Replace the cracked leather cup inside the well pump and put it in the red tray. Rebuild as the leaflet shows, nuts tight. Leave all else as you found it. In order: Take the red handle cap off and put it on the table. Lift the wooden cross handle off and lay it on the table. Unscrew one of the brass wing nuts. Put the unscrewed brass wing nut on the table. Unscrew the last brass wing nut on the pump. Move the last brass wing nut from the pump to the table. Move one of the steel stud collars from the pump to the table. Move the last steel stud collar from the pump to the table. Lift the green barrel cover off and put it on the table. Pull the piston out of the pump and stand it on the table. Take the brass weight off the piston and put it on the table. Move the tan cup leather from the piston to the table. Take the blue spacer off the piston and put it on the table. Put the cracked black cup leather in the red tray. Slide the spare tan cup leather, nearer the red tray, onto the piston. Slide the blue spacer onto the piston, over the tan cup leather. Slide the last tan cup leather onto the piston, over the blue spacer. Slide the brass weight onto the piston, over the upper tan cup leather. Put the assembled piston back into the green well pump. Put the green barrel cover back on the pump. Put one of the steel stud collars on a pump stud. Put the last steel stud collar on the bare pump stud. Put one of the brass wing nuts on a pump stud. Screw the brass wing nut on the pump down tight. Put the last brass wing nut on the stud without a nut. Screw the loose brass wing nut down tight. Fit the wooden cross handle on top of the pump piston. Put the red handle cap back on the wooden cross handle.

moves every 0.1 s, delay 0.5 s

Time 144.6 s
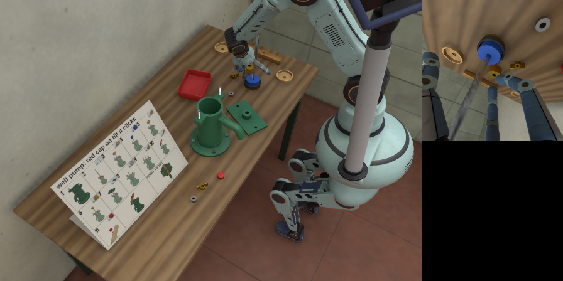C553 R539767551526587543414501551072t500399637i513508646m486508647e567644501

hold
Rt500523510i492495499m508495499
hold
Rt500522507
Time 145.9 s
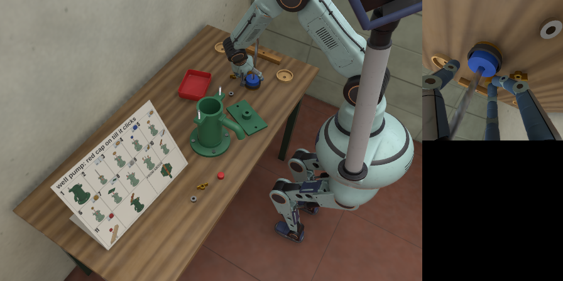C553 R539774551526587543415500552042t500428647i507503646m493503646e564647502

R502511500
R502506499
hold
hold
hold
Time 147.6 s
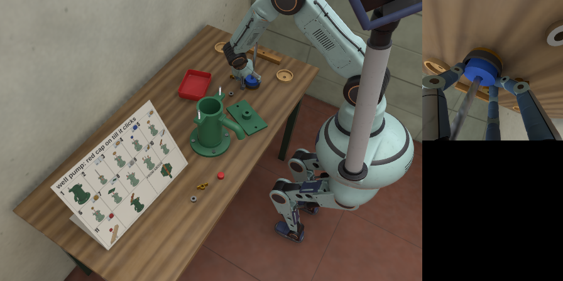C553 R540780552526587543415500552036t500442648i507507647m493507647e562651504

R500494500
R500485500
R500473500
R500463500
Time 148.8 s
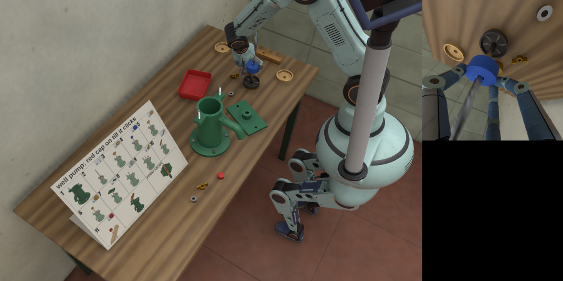C553 R540755552526587543415500552035t500442648i507507647m493507646e574636497

R500457500
R500457500
R500458500
R499459500
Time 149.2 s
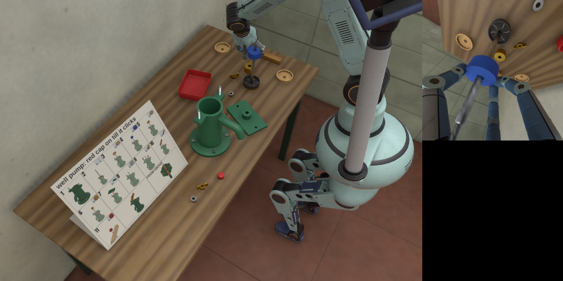C553 R540736552525587543415500552035t500442648i507507647m493507646e583629492

R499466501
R500477500
R500488500
hold
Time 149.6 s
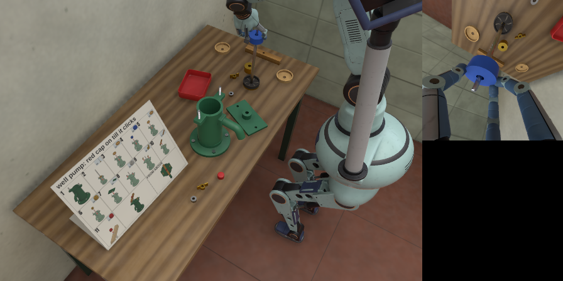C553 R540717552526587542415500552035t500442648i507507647m493507646e591623488

hold
hold
R507498492
R514497482
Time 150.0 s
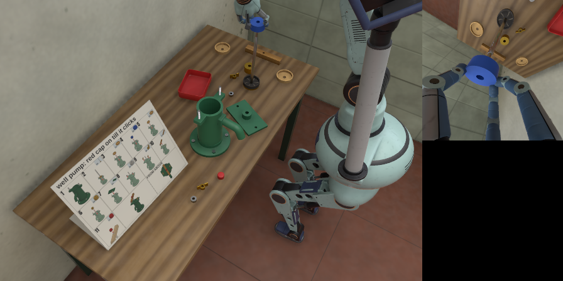C553 R540706552526587542415500552035t500442648i507507647m493507646e594622486

R521501471
R525510465
R525524468
R523536473
R520543478
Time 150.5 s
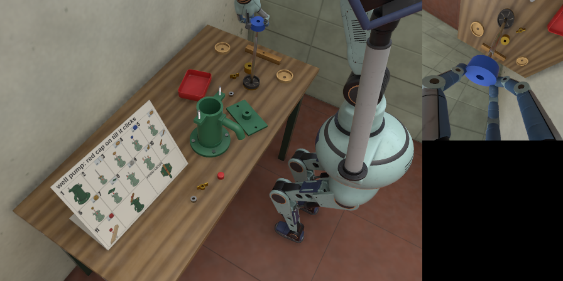C553 R542706550526587543415500552035t500442648i507507647m493507646e597620483

R517547482
R514550485
R511551488
R509550491
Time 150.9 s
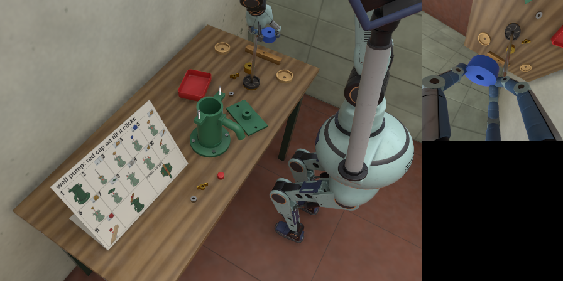C553 R552713536525587543415499552035t500442648i507507647m493507646e605617478

R508551492
R507551494
R505551495
R503552496
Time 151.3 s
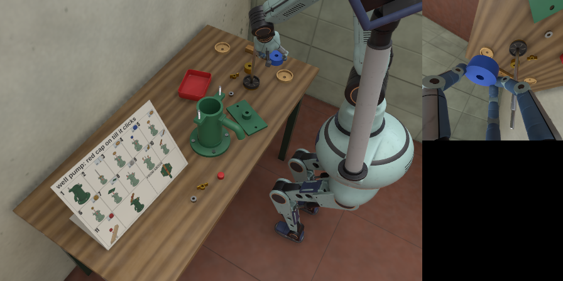C553 R559735529526586543415500552035t500442648i507507647m493507646e598620481

R503552497
R502544499
R501534500
R500523500
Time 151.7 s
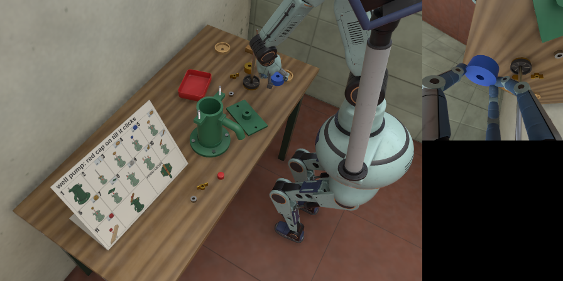C553 R562758526526587543415500552035t500442648i507507647m493507646e581628487

R500513500
R500505499
hold
R500500500
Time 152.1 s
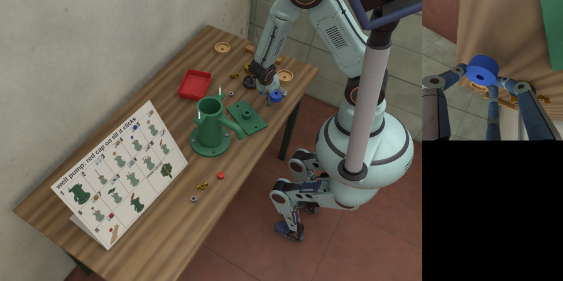C553 R563779525526587543415500552035t500442648i507507647m493507646e566642494

hold
hold
hold
Rt500492500i503502500m496503500
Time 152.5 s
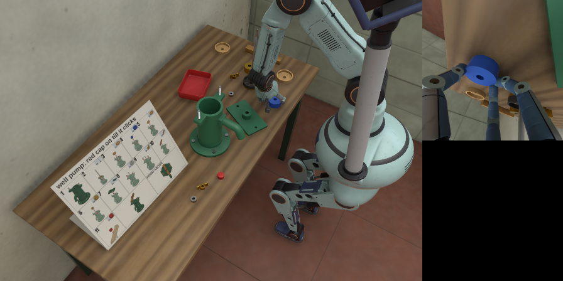C553 R563784525526587543415500552035t500442648i507507647m493507646e563644495

Rt500493500i504502500
Rt500492500i504503500m496503500
Rt500493499i503502500m495503500
Rt500495500i500499500m497500500
Rt500496500i499498500
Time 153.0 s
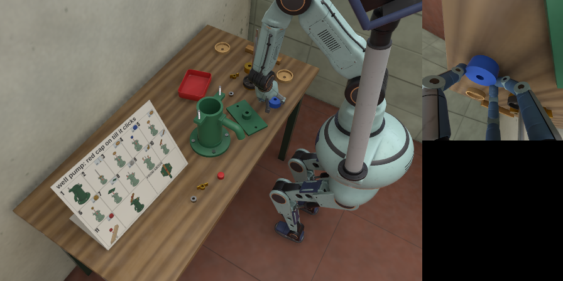C553 R563784525526587542415500552038t500439648i508507646m492507646e563644495

Rt500497500i499497500
Rt500496500m500499501
hold
Rt500496500
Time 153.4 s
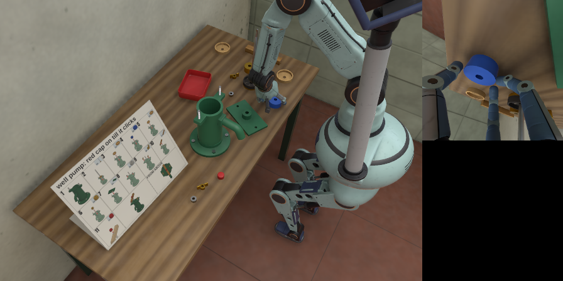C553 R563784525526587543415500552050t500431648i511509646m487510646e563644495

Rt500496500
Rt500495499
R500499500t500491497
R498490501t500490497
R495480503t500492498
R486470506t500494498
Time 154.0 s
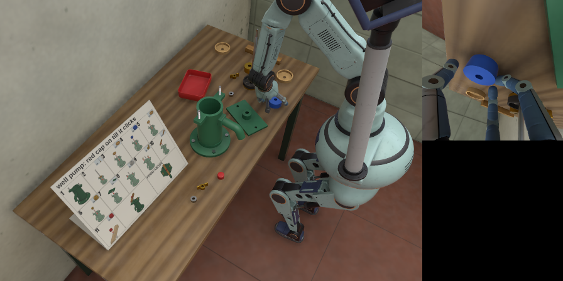C553 R563784525526587543415500552053t500424648i510506646m487508647e563644495

R477465509
R468469514
R463478520501500500500
R462489527
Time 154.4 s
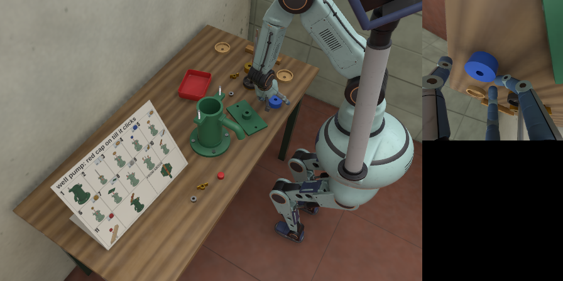C553 R562779525526587543415500552060t500413645i510506646m487508647e566641494

R464499533
R471511537501500501500
R479520538
R489523531
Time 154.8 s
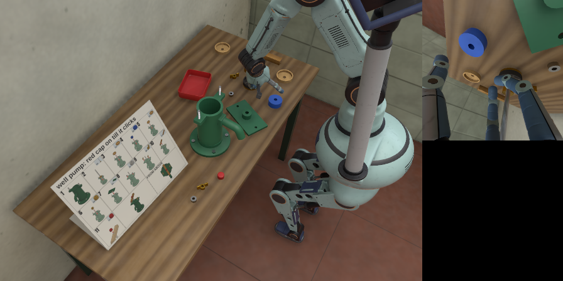C553 R549766531526587543415500552062t500410644i510506646m487508647e572636492

R496521522
R500516513
R501511506
hold
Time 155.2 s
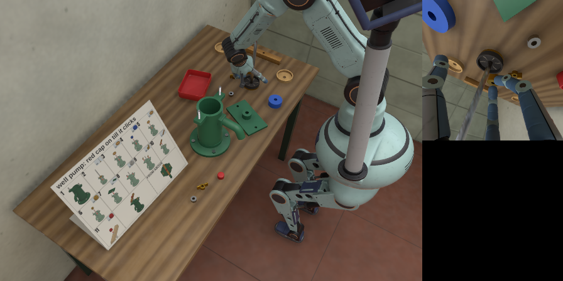C553 R536770547526587543415499553062t500410643i510506646m487508647e565645499

R500502500
hold
R500500500
hold
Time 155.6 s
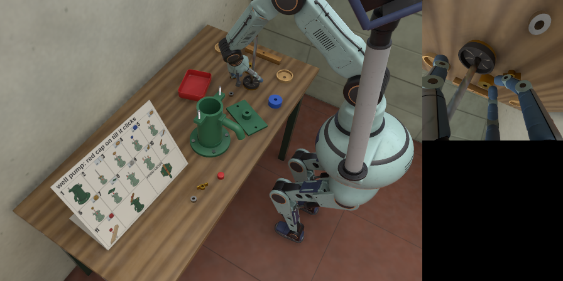C553 R535777554525586543415499552062t500410643i510506646m487508647e562651504

hold
R502508501t500498499
R503516501
R503516500
R503512499t500498499
R503507499
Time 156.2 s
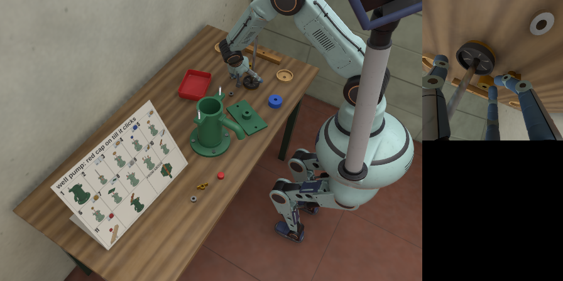C553 R535777554525586544415498552062t500410643i510506646m487508647e561651504

R501502499
hold
hold
Rt500511504i496498500m505497500
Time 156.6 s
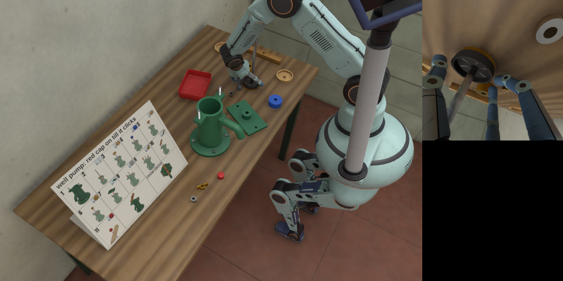C553 R537784554525586544415498552063t500408642i510506646m487508647e559655506

Rt500516505
Ri496498500m505497499
Rt500511501i500499500m505496499
Rt500514501i498497498m503498498
Rt500517502i493494495m507495495
